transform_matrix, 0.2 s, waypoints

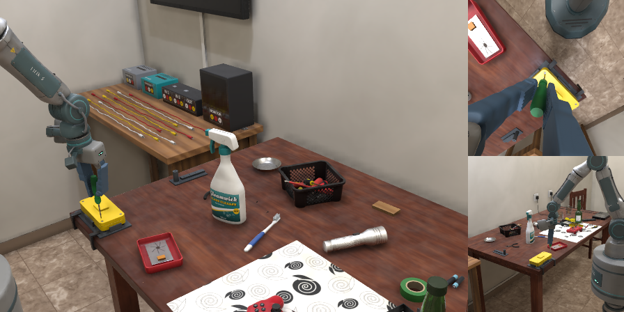R 399 -232 134, 8 -6 -99, 32 95 -3, 17. Base. Camera -763 -755 780, 90 11 -42, 9 -99 -5
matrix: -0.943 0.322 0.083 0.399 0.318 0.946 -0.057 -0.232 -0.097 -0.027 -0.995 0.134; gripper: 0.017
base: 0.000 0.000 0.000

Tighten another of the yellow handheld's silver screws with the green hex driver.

matrix: -0.978 -0.184 0.098 0.395 -0.186 0.983 -0.007 -0.231 -0.095 -0.025 -0.995 0.135; gripper: 0.000
